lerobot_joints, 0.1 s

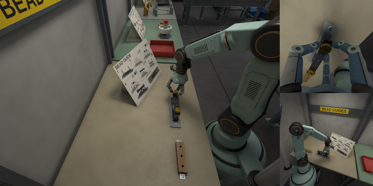R joints 52 -6 130 11 50 129, 187 -243 104, 0 0 -100, -99 13 0, 35, tips 0 -26 147, 22 13 147, -22 12 146. Torso joints 182. Base. Camera 381 372 703, 3 -70 -71, -100 -4 -1
{"j1.pos": 52.1, "j2.pos": -6.2, "j3.pos": 129.7, "j4.pos": 10.8, "j5.pos": 50.3, "j6.pos": 129.0, "grip.pos": 25, "thumb_x.pos": 0.0, "thumb_y.pos": -25.9, "thumb_z.pos": 146.7, "index_x.pos": 21.9, "index_y.pos": 12.6, "index_z.pos": 146.6, "middle_x.pos": -22.0, "middle_y.pos": 12.2, "middle_z.pos": 146.0, "t1.pos": 181.7, "forward.pos": 0.0, "left.pos": 0.0, "turn_left.pos": 0.0}

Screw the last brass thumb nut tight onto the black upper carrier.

{"j1.pos": 52.1, "j2.pos": -6.3, "j3.pos": 129.7, "j4.pos": 10.8, "j5.pos": 50.2, "j6.pos": 101.1, "grip.pos": 26, "thumb_x.pos": 0.0, "thumb_y.pos": -26.3, "thumb_z.pos": 146.7, "index_x.pos": 22.8, "index_y.pos": 13.2, "index_z.pos": 146.7, "middle_x.pos": -22.9, "middle_y.pos": 12.8, "middle_z.pos": 146.0, "t1.pos": 181.7, "forward.pos": -0.1, "left.pos": 0.1, "turn_left.pos": 0.0}
